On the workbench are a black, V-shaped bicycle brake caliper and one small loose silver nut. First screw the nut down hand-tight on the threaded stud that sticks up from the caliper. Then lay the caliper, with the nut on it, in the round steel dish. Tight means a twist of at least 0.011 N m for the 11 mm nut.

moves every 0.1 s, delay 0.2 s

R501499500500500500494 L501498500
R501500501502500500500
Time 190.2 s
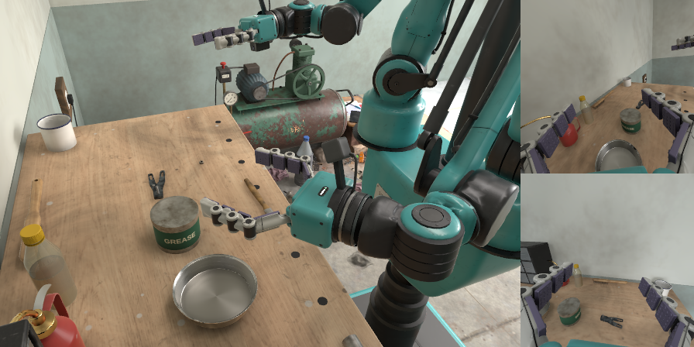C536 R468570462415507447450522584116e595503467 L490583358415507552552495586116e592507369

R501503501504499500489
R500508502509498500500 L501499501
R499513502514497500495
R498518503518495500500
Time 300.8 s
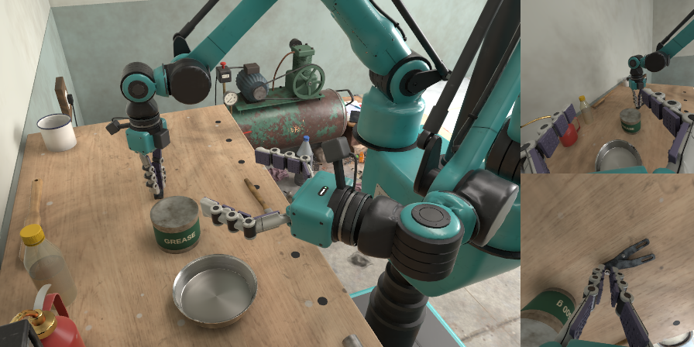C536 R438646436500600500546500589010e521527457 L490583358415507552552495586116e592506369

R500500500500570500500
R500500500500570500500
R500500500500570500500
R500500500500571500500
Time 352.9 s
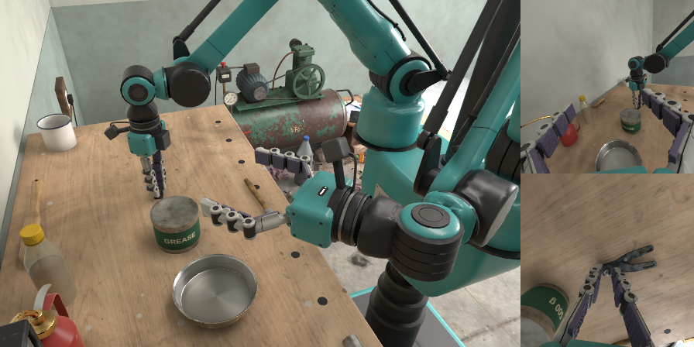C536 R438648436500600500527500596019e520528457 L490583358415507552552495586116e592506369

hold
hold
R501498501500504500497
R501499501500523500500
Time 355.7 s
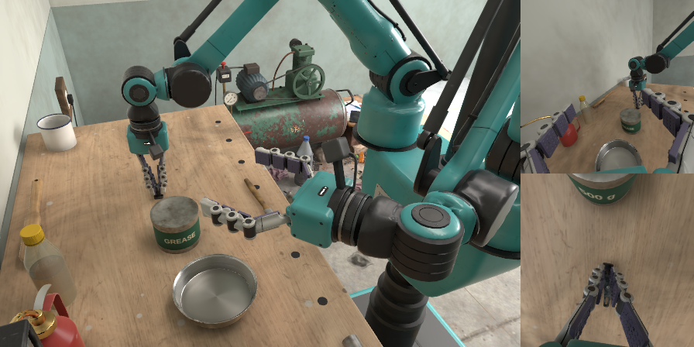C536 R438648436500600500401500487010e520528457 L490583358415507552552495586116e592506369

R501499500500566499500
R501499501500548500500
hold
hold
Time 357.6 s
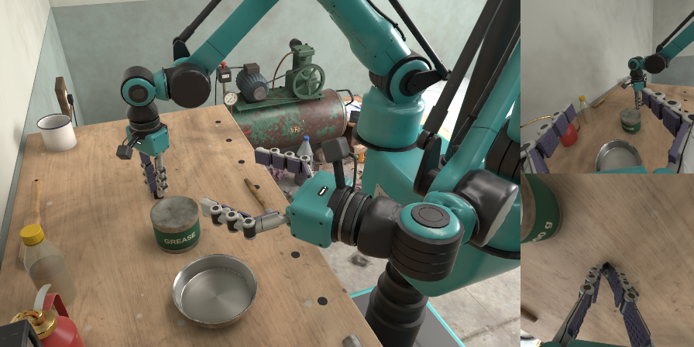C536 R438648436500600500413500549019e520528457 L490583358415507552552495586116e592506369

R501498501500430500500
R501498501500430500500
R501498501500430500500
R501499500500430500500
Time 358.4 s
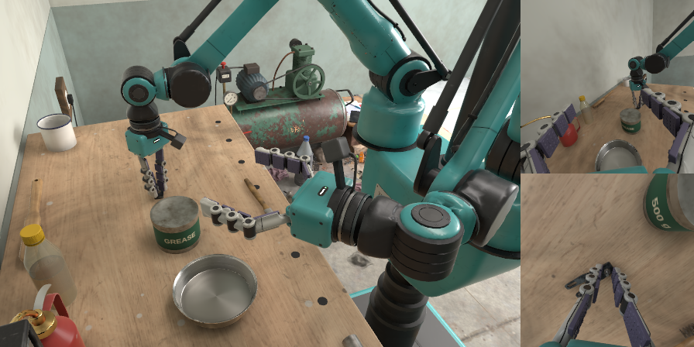C536 R438648436500600500454500411019e520528457 L490583358415507552552495586116e592506369

R501498501500430500500
R501498501500430500500
R501498501500430500500
R501498500500430500500
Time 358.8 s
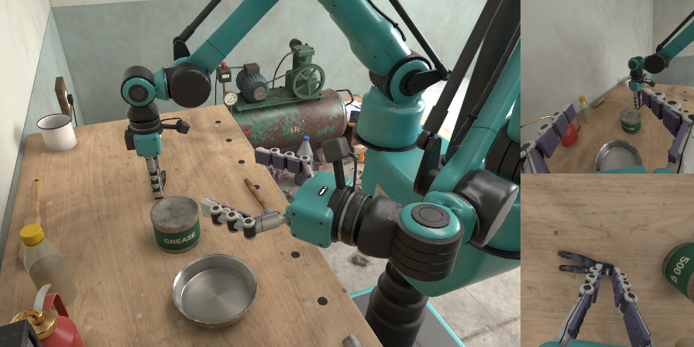C536 R438648436500600500532500405019e520528457 L490583358415507552552495586116e592506369

R501498500500429500500
R501498500500429501500
R500498500500430501500
R501498500500430500500
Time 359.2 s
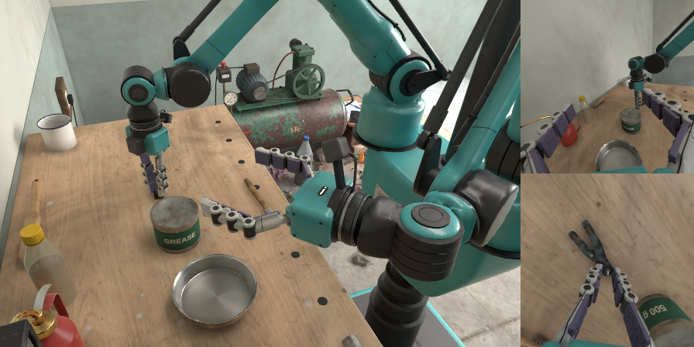C536 R438648436500600500590500457019e520528457 L490583358415507552552495586116e592506369

R501499501500430500500
R501499501500430500500
R501499501500430500500
R501498500500430500500
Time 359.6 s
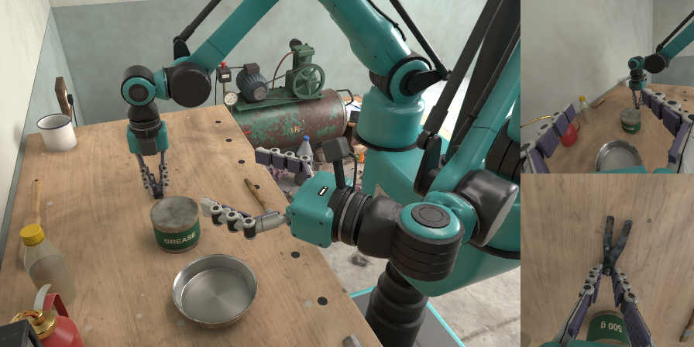C536 R438648436500600500593500536019e520527457 L490583358415507552552495586116e592506369

R501498500500442500500
R501498500500463500500
hold
hold
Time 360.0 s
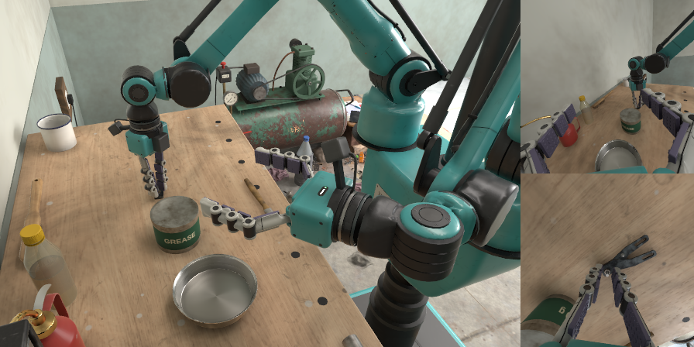C536 R438648436500600500542500591019e520528457 L490583358415507552552495586116e592506369

hold
hold
R500498501499500500489
hold
hold
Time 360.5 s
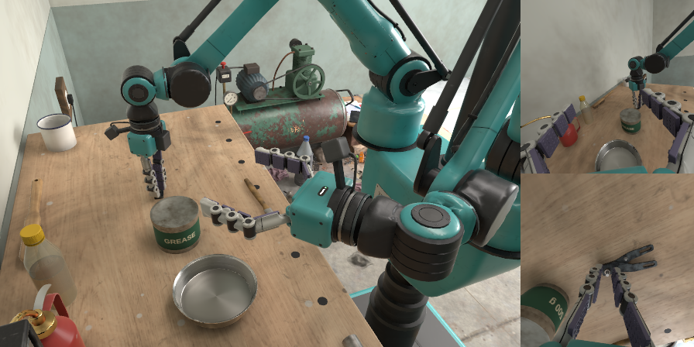C536 R438648436500600500527500596019e520527457 L490583358415507552552495586116e592506369

R501499500
R501499500500504500500
R501499500501522500497
R501500500500544500500
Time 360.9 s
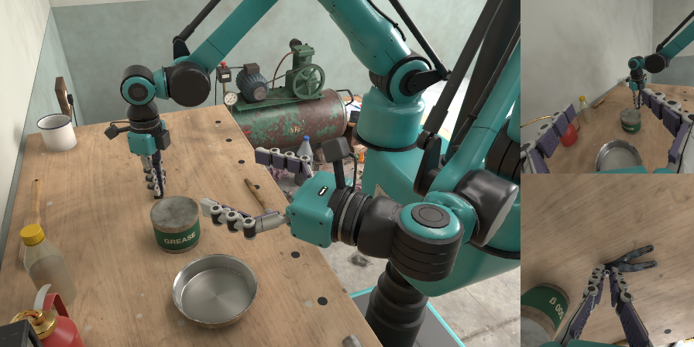C536 R438648436500600499527501596010e520528457 L490583358415507552552495586116e592506369

R501500500500560500500
R501500500500567500500
R501500500500570500500
R501500500500570500500
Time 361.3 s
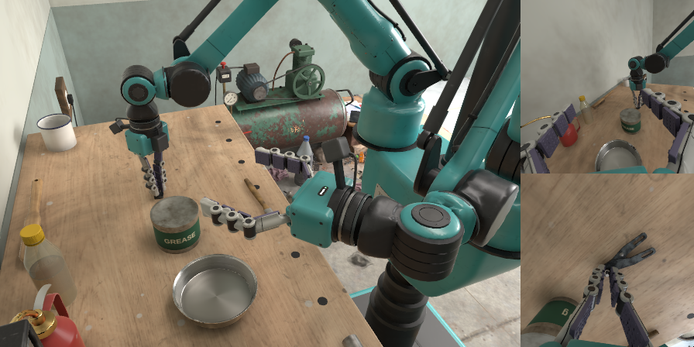C536 R438648436500600500562500579010e520528457 L490583358415507552552495586116e592506369

R501500500500570500500
R501500500500570500500
R501500500500571500500
R501500500500571500500
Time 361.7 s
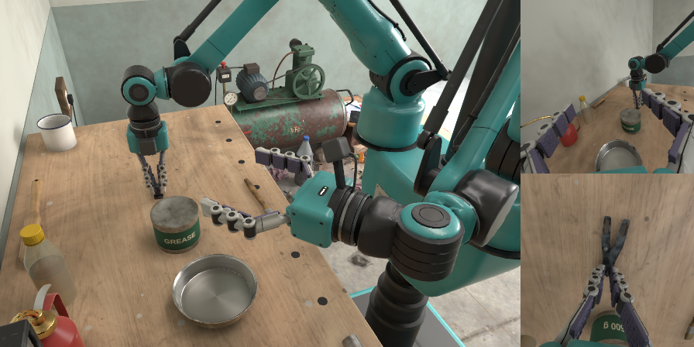C536 R438648437500600500599500511010e520527457 L490583358415507552552495586116e592506369

R500500500499571500500
R500500500499570500500
R500500500499570500500
R500500500500570500500
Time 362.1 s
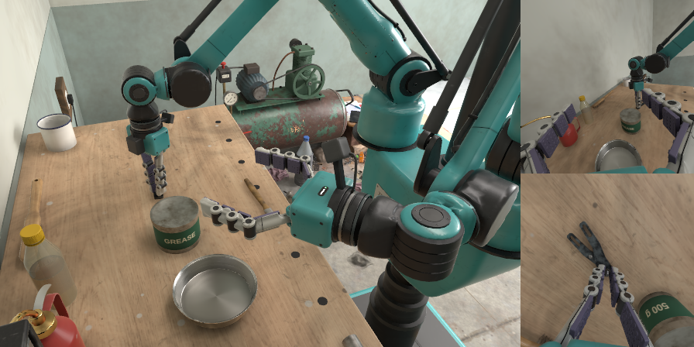C536 R438648436500600500577500436010e520527457 L490583358415507552552495586116e592506369

R500500500500571500500
R500500500500571500500
R500500500499571500500
R501500501499570500500
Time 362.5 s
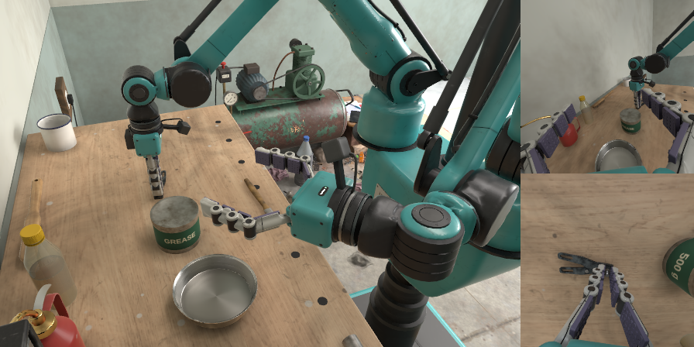C536 R438648436500600500507500400010e520528457 L490583358415507552552495586116e592506369

R501500501499570500500
R501500501500570500500
R501500501500571500500
R501500501500571500500
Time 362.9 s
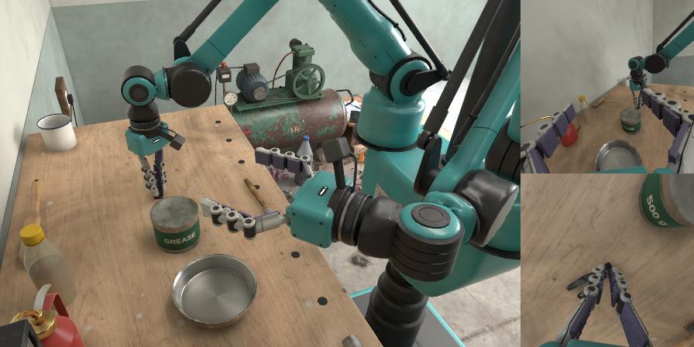C536 R438648436500600500433500426010e520527457 L490583358415507552552495586116e592506369

R501500501500571500500
R501500501499570500500
R501500501499570500500
R501499501499567500500
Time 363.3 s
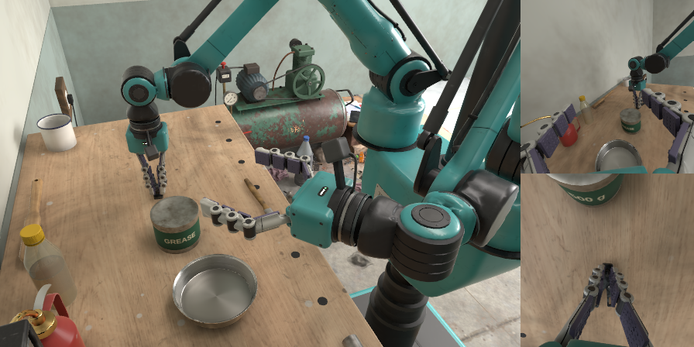C536 R438648436500600500400500498010e520527457 L490583358415507552552495586116e592506369

R501499501500548500500
R501499501500527500500
hold
hold
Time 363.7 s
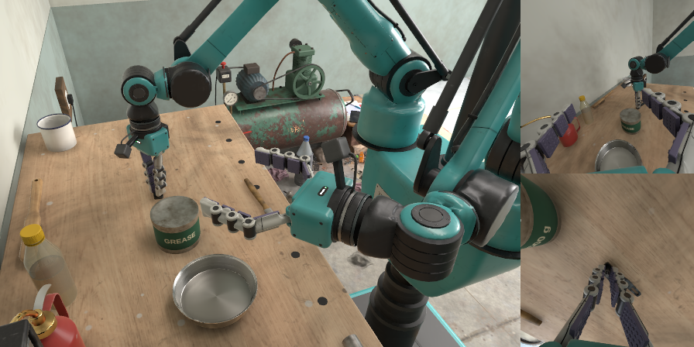C536 R438648436500600500425500566010e520527457 L490583358415507552552495586116e592506369

hold
hold
R501499501500499500509
hold
hold
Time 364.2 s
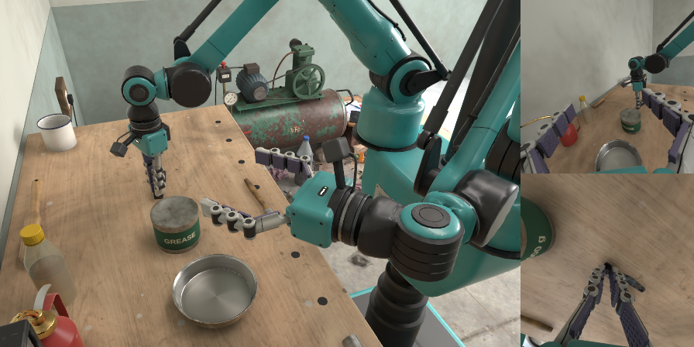C536 R438648436500600500431500572010e520527457 L490583358415507552552495586116e592506369

R501499500500500500500
R501498500500488500500
R501498500500467500500
R501498500500447500500
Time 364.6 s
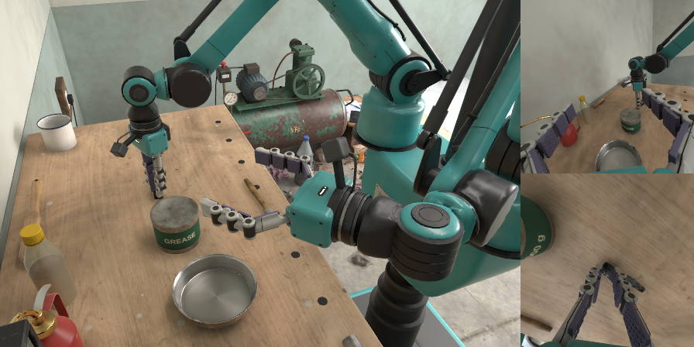C536 R438648436500600500430500571019e520528457 L490583358415507552552495586116e592506369

R501499500500436500500
R501499500500431500500
R501498500500430500500
R501498501500430500500
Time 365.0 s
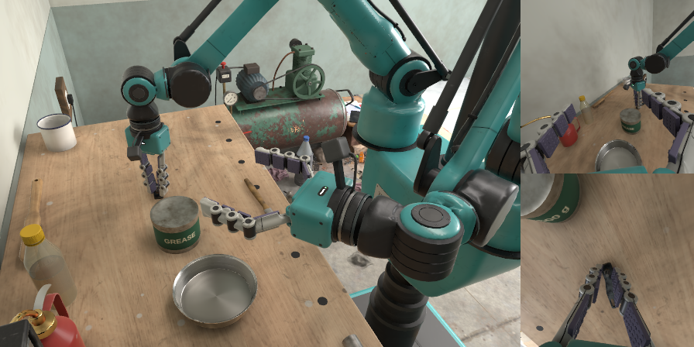C536 R438648436500600500402500522019e520528457 L490583358415507552552495586116e592506369

R501498501500430501500
R501498501500430501500
R501498500500430500500
R500498500500430500500
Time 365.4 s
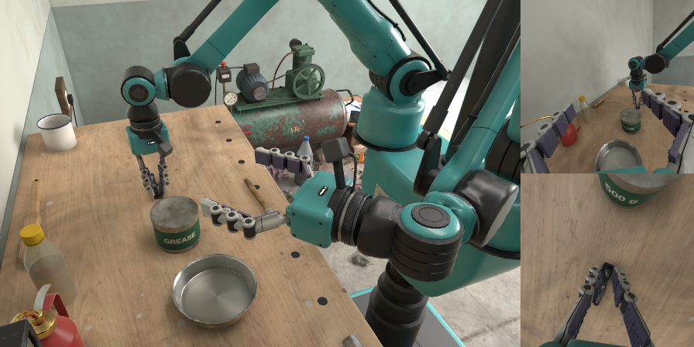C536 R438648436500600500417500445019e520528457 L490583358415507552552495586116e592506369

R500499500500430500500
R501499500500430500500
R501498501500430501500
R501498501500429501500
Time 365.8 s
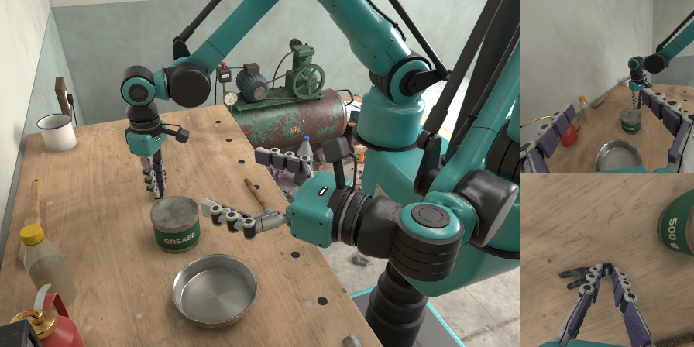C536 R438648436500600500482500402019e520528457 L490583358415507552552495586116e592506369

R501498501500429501500
R501498500500430500500
R501498500500430500500
R501498500500430500500
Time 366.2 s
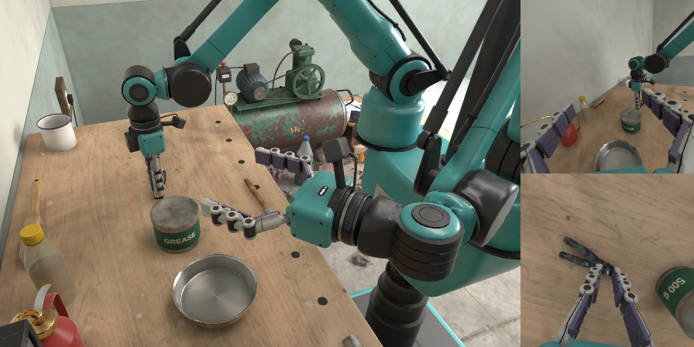C536 R438648436500600500559500419019e520527457 L490583358415507552552495586116e592506369

R501499500500430501500
R501498500500430501500
R501498500500430501500
R501498501500430500500
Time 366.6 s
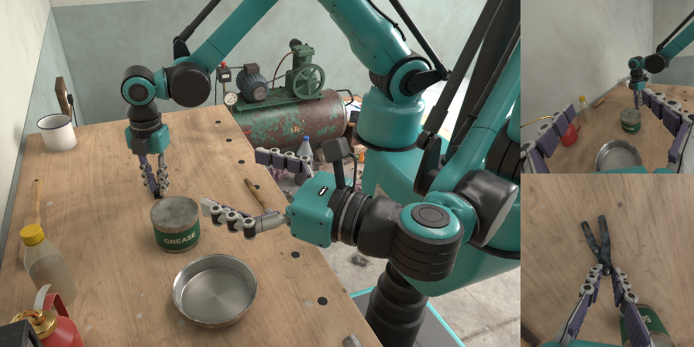C536 R438648436500600500599500486019e520528457 L490583358415507552552495586116e592506369

R501498501500430500500
R500499501500430500500
R500499500500430501500
R501498500500441501500
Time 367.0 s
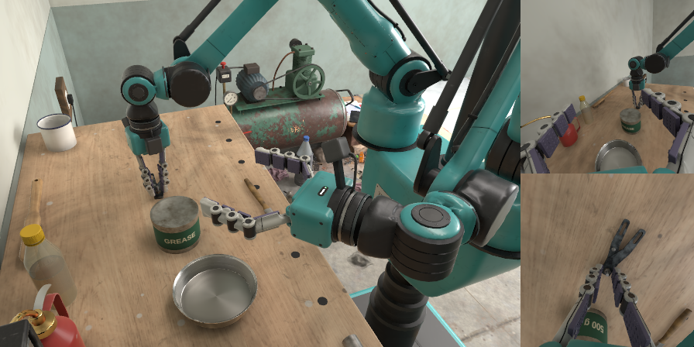C536 R438648436500600500579500562019e520527457 L490583358415507552552495586116e592506369

R501498500500463501500
R501498501500483500500
hold
hold
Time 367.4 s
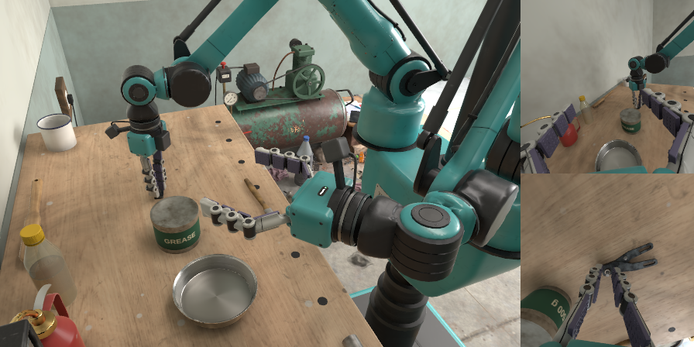C536 R438648436500600500530500596019e520527457 L490583358415507552552495586116e592506369

hold
R501498500500500500489
hold
hold
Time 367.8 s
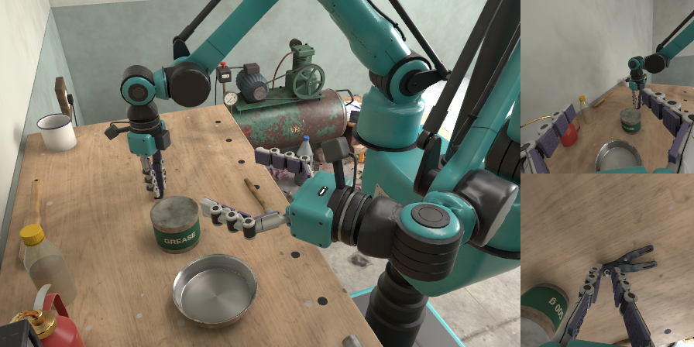C536 R438648436500600500527500596019e520528457 L490583358415507552552495586116e592506369

hold
R501499500500504500500
R501499500500522500497
R501500500500544500500
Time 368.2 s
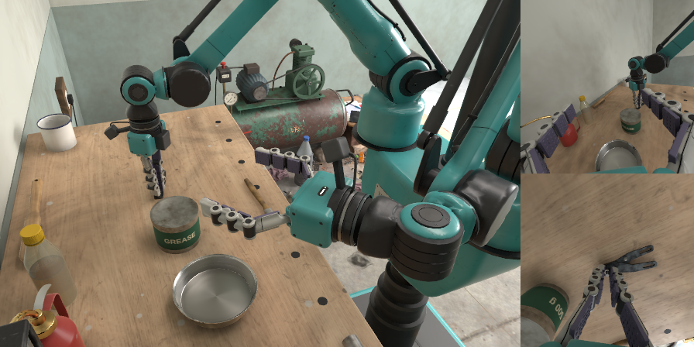C536 R438648436500600500527500596010e520528457 L490583358415507552552495586116e592506369

R501500500500560500500
R501500500500567500500
R501500500500570500500
R501500500500571500500
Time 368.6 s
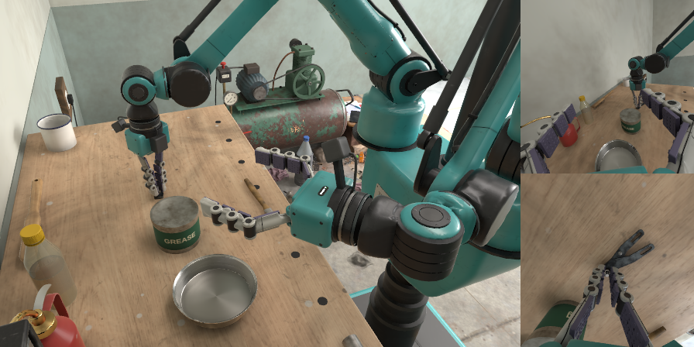C536 R438648436500600500569500573010e520528457 L490583358415507552552495586116e592506369

R501500500500571500500
R501500500500570500500
R501500500500570500500
R501500500500570500500
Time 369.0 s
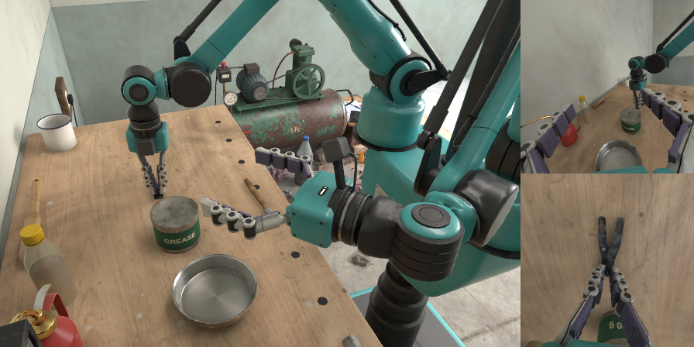C536 R438648437500600500600500500010e520527457 L490583358415507552552495586116e592506369

R500500500499571500500
R500500500499571500500
R500500500499571500500
R500500500500570500500
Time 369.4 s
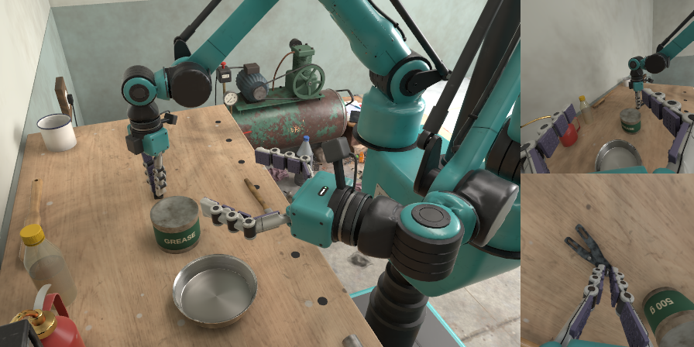C536 R438648436500600500570500428010e520527457 L490583358415507552552495586116e592506369

R500500500500570500500
R500500500500570500500
R500500501499570500500
R501500501499571500500
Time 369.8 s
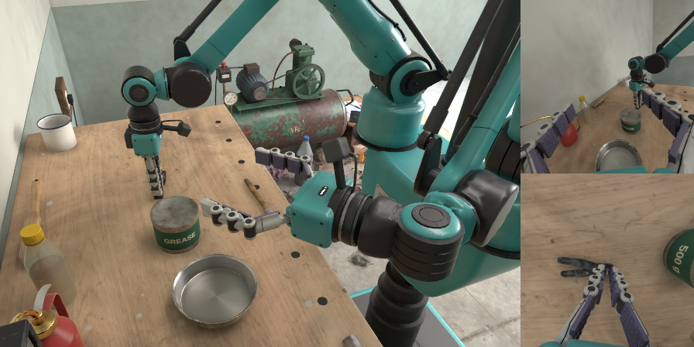C536 R438648436500600500497500400010e520528457 L490583358415507552552495586116e592506369

R501500501499571500500
R501500501500571500500
R501500501500570500500
R501500501500570500500
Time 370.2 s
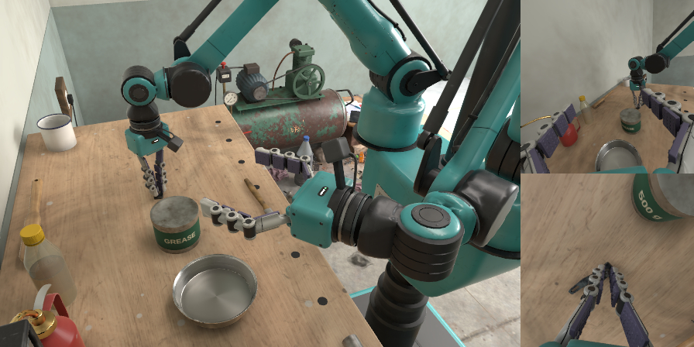C536 R438648436500600500426500433010e520528457 L490583358415507552552495586116e592506369

R501500501500570500500
R501500501500571500500
R501500501500571500500
R501499501499567500500
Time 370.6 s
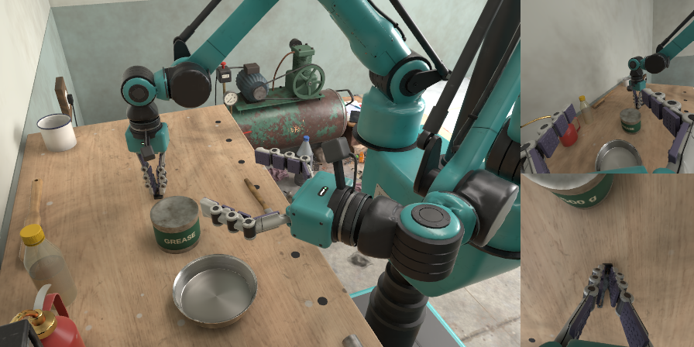C536 R438648436500600500400500507010e520528457 L490583358415507552552495586116e592506369

R501499501499548500500
hold
R501499501500510500500
hold
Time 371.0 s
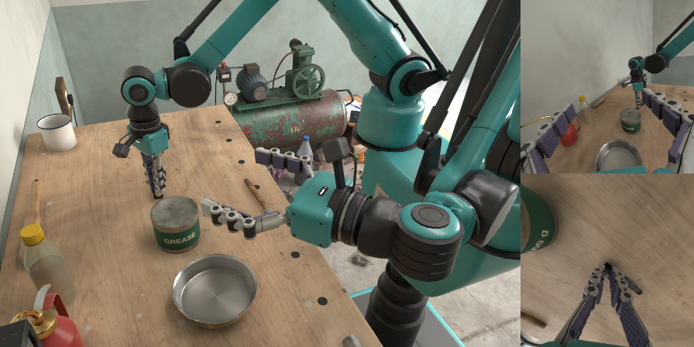C536 R438648436500600500427500569010e520528457 L490583358415507552552495586116e592506369

hold
hold
R501499501500500500509
hold
hold
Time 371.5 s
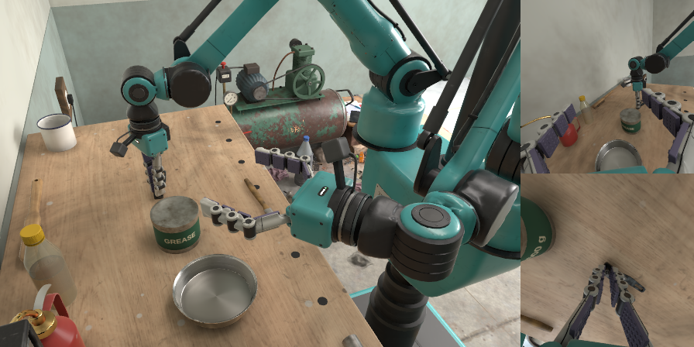C536 R438648436500600500431500572010e520528457 L490583358415507552552495586116e592506369

hold
R501498500500488500500
R501498500500466500500
R501498500500446500500
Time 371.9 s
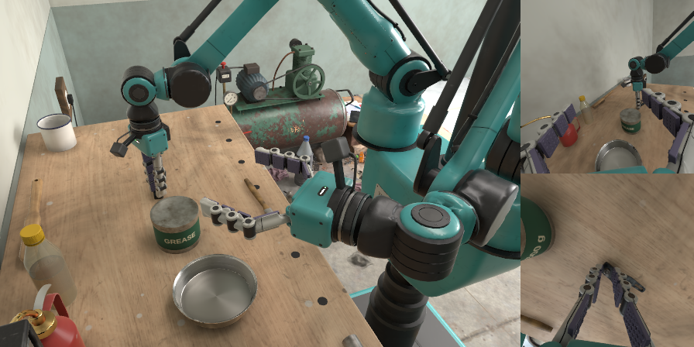C536 R438648437500600500431500572019e520528457 L490583358415507552552495586116e592506369

R501499500500435500500
R501499500500431501500
R501499500500430501500
R501498500500430501500
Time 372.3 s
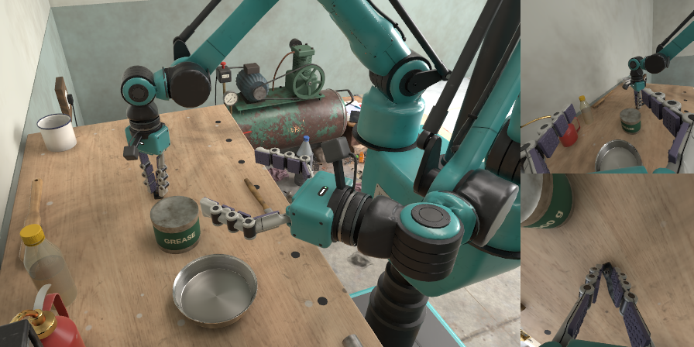C536 R438648436500600500405500531019e520528457 L490583358415507552552495586116e592506369

R501498501500430500500
R501498501500430500500
R500498501500430500500
R500499500500430500500
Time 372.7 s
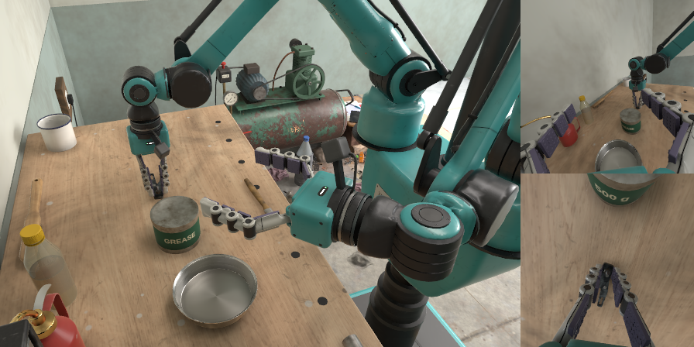C536 R438648436500600500412500453019e520527457 L490583358415507552552495586116e592506369

R501499500500430500500
R501499500500430501500
R501498500500430501500
R501498501500430501500
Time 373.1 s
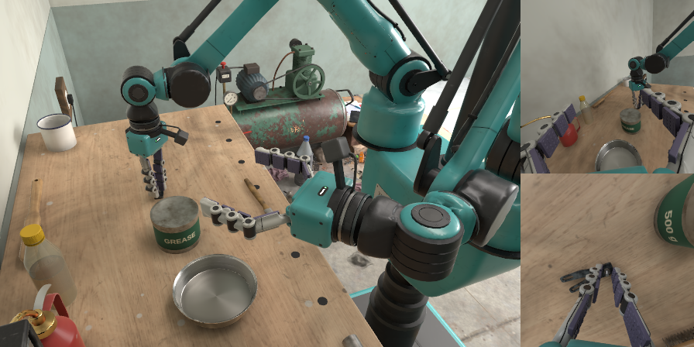C536 R438648436500600500472500404019e520528457 L490583358415507552552495586116e592506369

R501498501500430500500
R501498501500430500500
R501498500500430500500
R501499500500430501500
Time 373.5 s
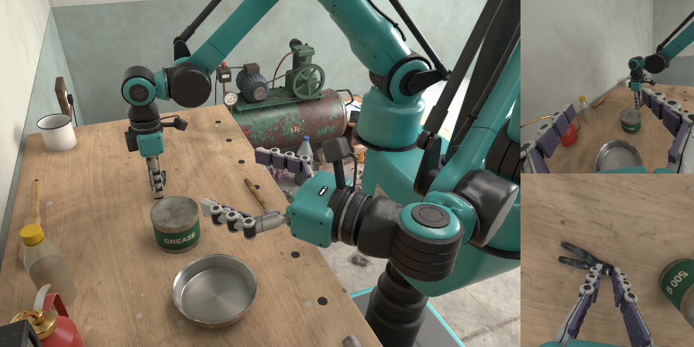C536 R438648436500600500550500413019e520528457 L490583358415507552552495586116e592506369

R501499500500429501500
R501499500500429501500
R501498500500430501500
R501498500500430500500
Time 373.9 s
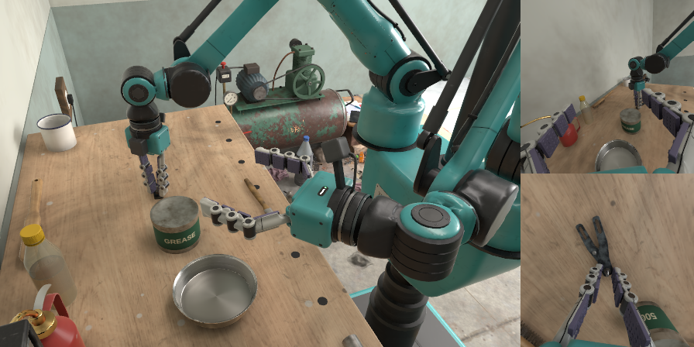C536 R438648436500600500597500476019e520528457 L490583358415507552552495586116e592506369

R501498501500430500500
R501498501500430500500
R500499501500430501500
R500499500500442501500
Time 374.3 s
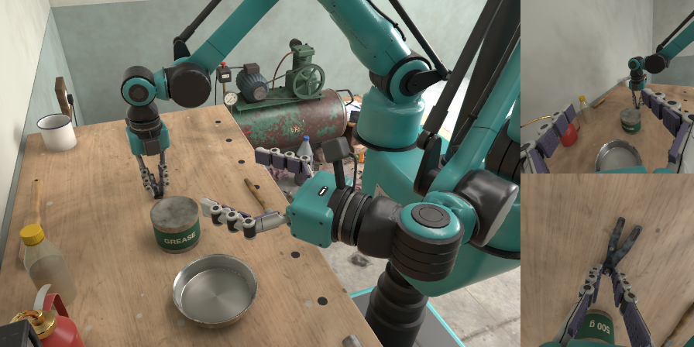C536 R438648436500600500584500554019e520528457 L490583358415507552552495586116e592506369

R501498500500463501500
R501498500
hold
hold
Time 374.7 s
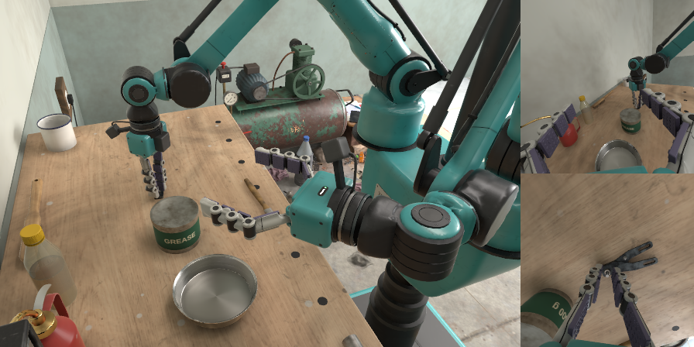C536 R438648436500600500532500595019e520528457 L490583358415507552552495586116e592506369

hold
R501499501500500500489
hold
hold
R501498500
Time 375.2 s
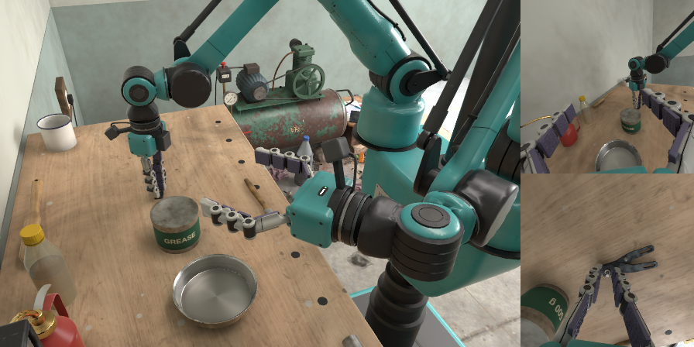C536 R438648436500600500527500596019e520528457 L490583358415507552552495586116e592506369

R501498500500504500500
R501499500500522500500
R501499500500544500497
R501499500500560500500
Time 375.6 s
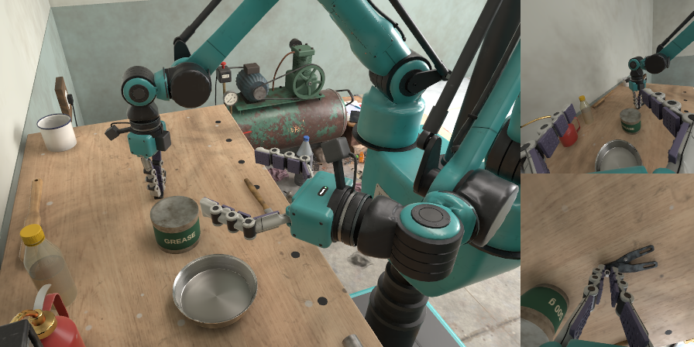C536 R438648436500600500528500596010e520528457 L490583358415507552552495586116e592506369

R501499500500567500500
R501500500500569500500
R501500500500570500500
R501500500499571500500
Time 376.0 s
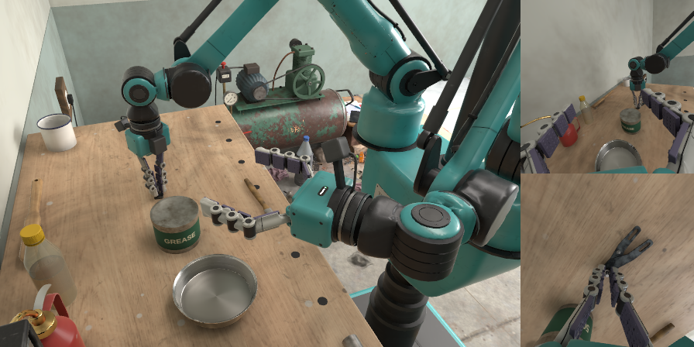C536 R438648436500600500576500565010e520528457 L490583358415507552552495586116e592506369

R501500500499571500500
R501500500499570500500
R500500500500570499500
R500500500500570499500
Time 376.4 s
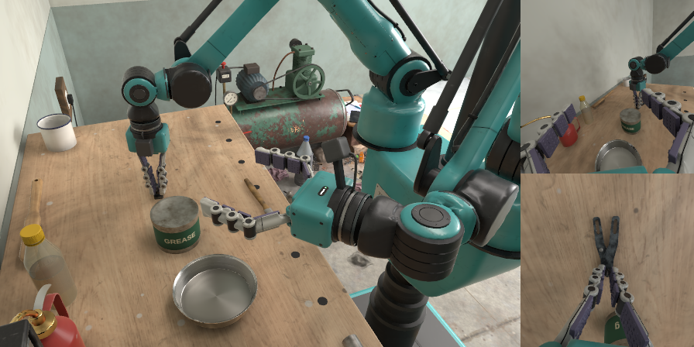C536 R438649436499600500600500490010e520528457 L490583358415507552552495586116e592506369

R500500500500570500500
R500500500500570500500
R501500500500570500500
R501500500499570500500
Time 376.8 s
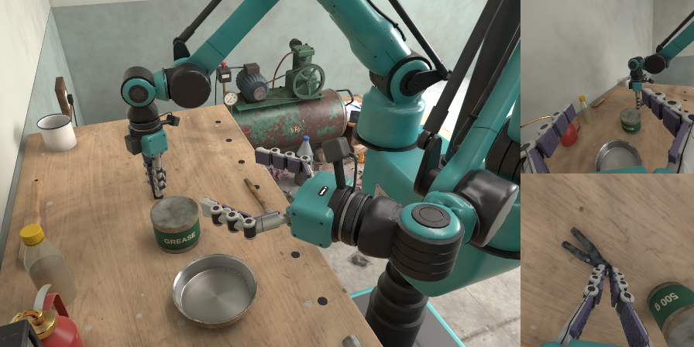C536 R438649436500600500562500422010e520528457 L490583358415507552552495586116e592506369

R501500500499570500500
R501500501500571500500
R500500501500571500500
R500500501500570500500
